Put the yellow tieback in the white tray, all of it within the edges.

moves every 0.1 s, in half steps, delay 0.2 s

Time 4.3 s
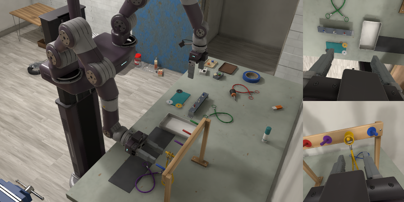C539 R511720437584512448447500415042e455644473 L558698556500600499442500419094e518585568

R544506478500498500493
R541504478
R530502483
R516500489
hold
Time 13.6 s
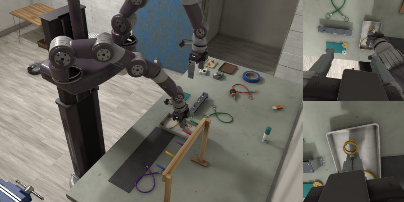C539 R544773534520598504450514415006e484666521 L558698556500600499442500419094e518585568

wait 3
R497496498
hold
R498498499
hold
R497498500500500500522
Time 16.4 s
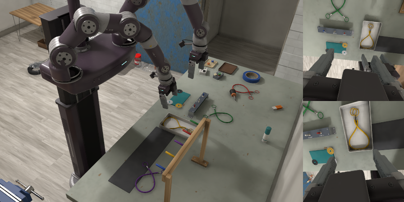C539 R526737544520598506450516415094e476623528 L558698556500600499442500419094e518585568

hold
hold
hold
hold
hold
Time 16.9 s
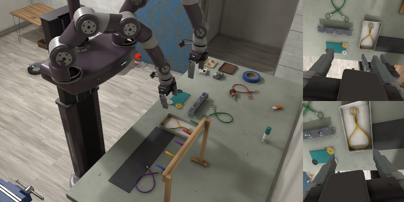C539 R526737544520598506450516415094e476623528 L558698556500600499442500419094e518585568

hold
hold
hold
hold
hold
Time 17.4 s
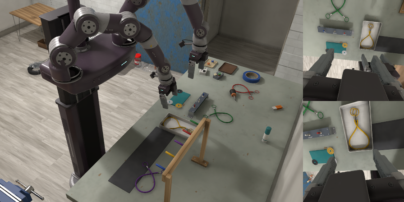C539 R526737544520598506450516415094e476623528 L558698556500600499442500419094e518585568

done
